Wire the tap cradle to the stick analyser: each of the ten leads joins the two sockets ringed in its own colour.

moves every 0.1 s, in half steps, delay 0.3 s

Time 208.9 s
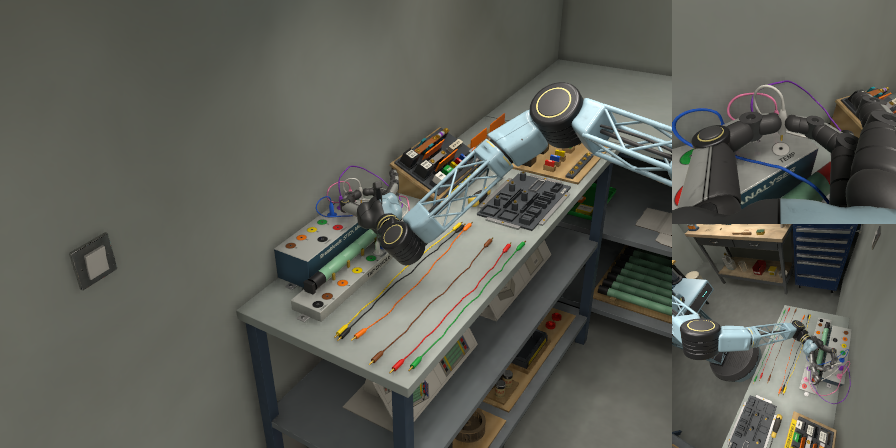C532 R499741674467501594594500533003t500485659i530596675m500511661r470596676e615672628

hold
R502504500
R504510500
R502514500
R500514500
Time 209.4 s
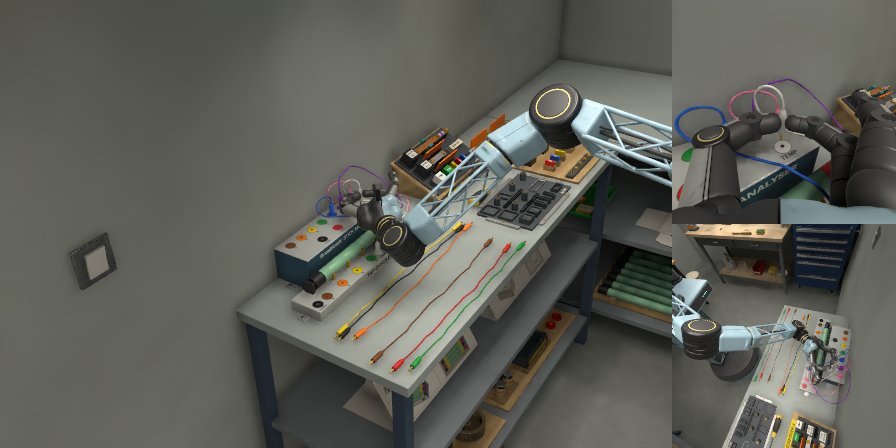C532 R499741674467501594594500533003t500485659i530595676m500511661r470596676e614672628

R500512500
R500512500
R500512500
R500512498
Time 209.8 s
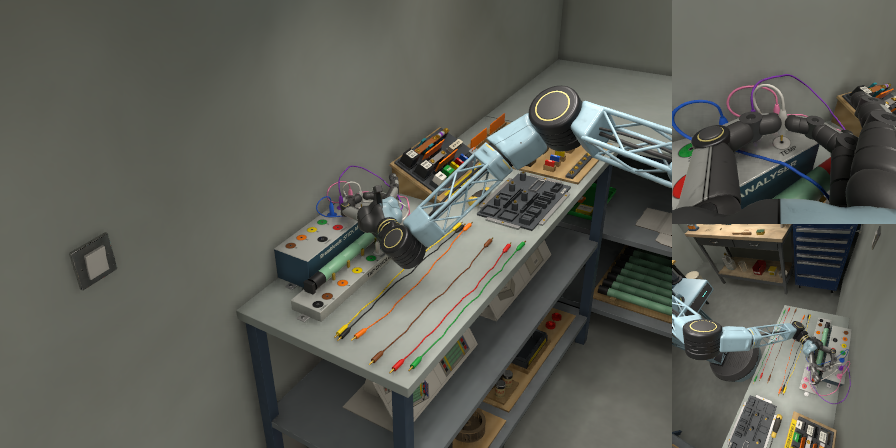C532 R500743674467502594594500533003t500485659i530595676m500511661r470596676e614674628

hold
hold
Rt500520486m500470478r500499501
hold
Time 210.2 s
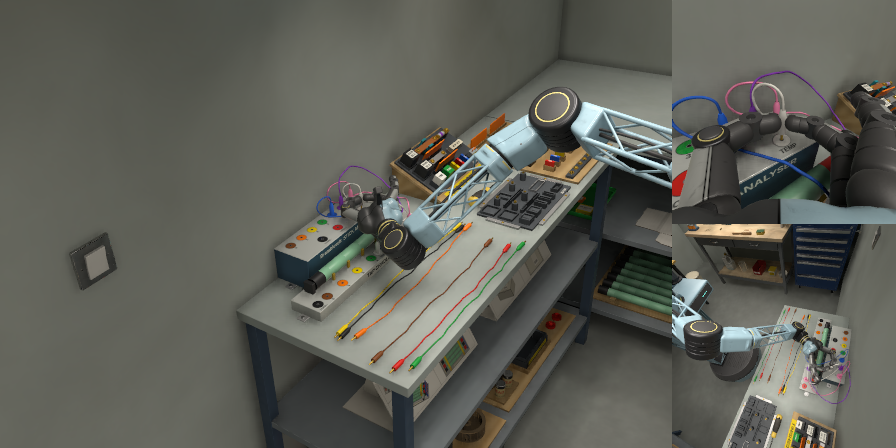C532 R500745674467503594594500533003t500485659i530595676m500511661r470596676e614674628

R500506498
R500510498
R500516498
R500524498
R500532498
R500532498
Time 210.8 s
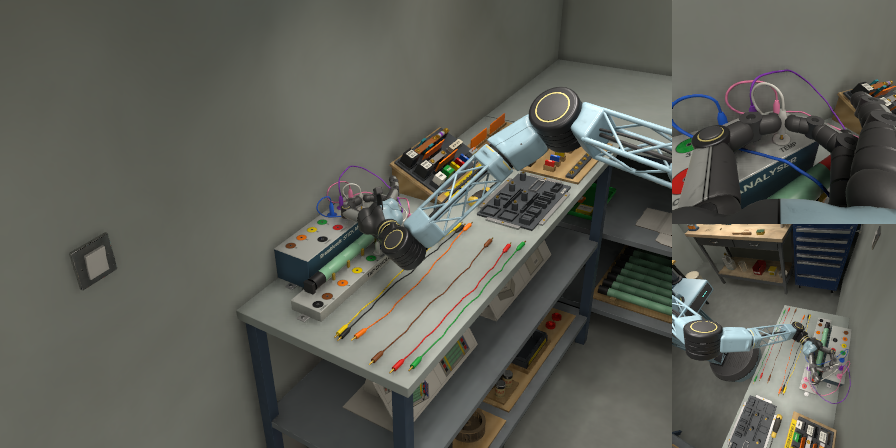C532 R500745674467503594594500533003t500485659i530595676m500511661r470595677e614674628

R500530498
R500530498
hold
hold
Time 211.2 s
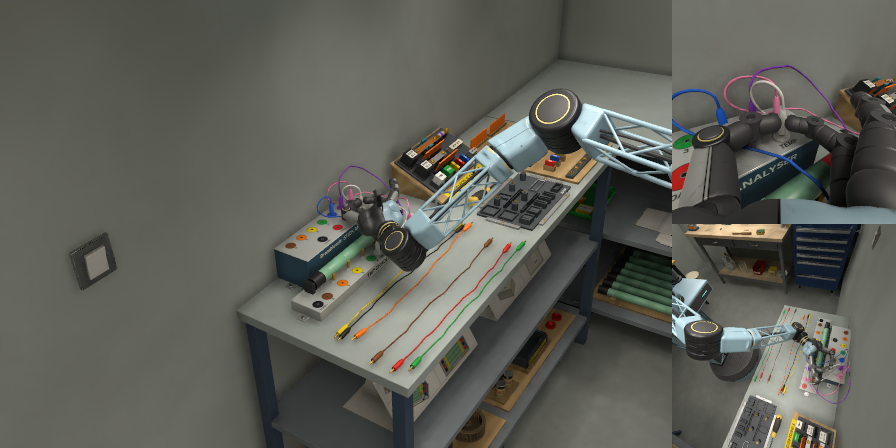C532 R500747674466504594594500534003t500485659i530595676m500511661r470594677e614676628

R500522496
hold
hold
R500522496
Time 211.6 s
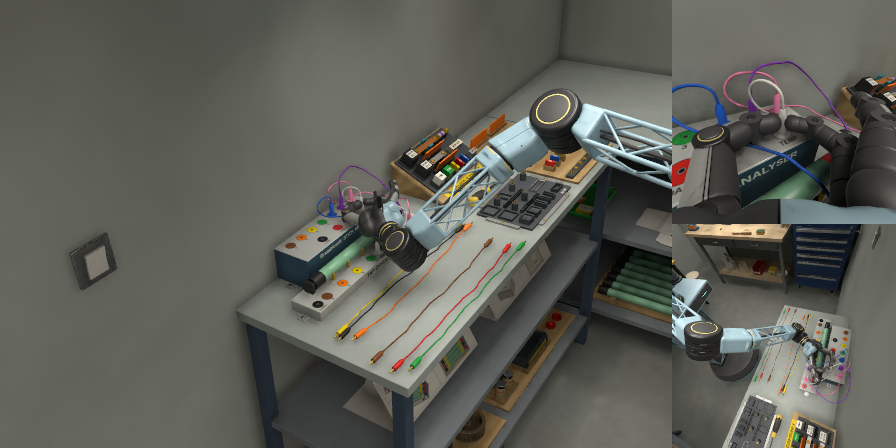C532 R500748674465505594594500535003t500485659i530595676m500511661r470594677e615676628

R500526496
hold
hold
hold
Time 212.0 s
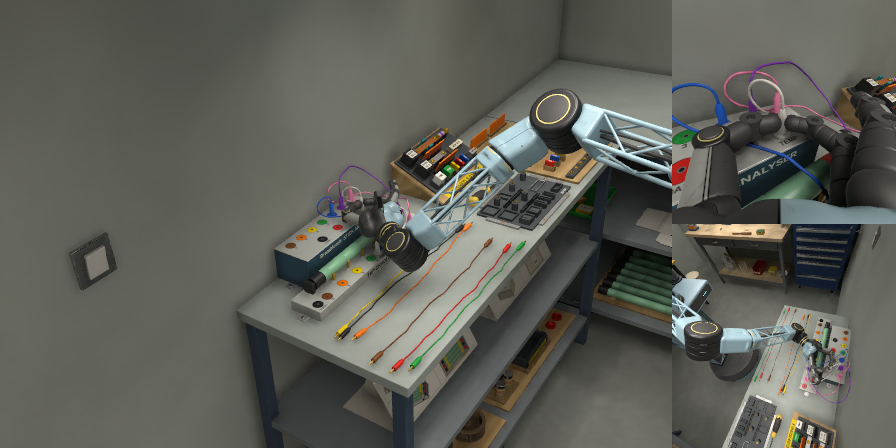C532 R500748674465504594594500535003t500485659i530595676m500511661r470594677e615676628

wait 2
R500512496
R500500496
R500498498
hold
